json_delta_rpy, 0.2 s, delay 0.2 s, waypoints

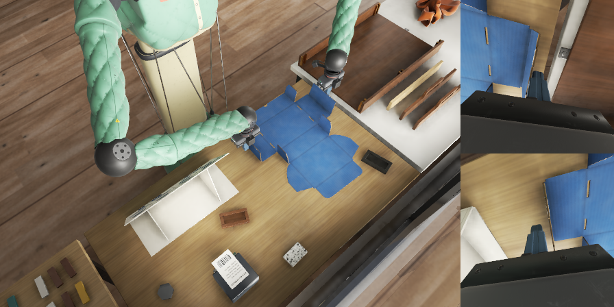R 536 -6 60, -1 -1 -100, -2 100 -1, 0. L 527 456 60, 1 0 -100, -2 100 0, 0. Base. Camera 1162 -441 1333, -43 25 -87, 57 82 -5

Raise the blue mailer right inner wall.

{"right": {"position": {"x": -1.8, "y": 1.4, "z": -2.6}, "rotation": {"roll": -0.1, "pitch": -0.1, "yaw": 0.0}}, "left": {"position": {"x": -1.5, "y": -0.9, "z": -2.3}, "rotation": {"roll": 0.0, "pitch": -0.1, "yaw": 0.0}}, "base": {"forward": 0.0, "left": -0.1, "turn_left": -0.1}}
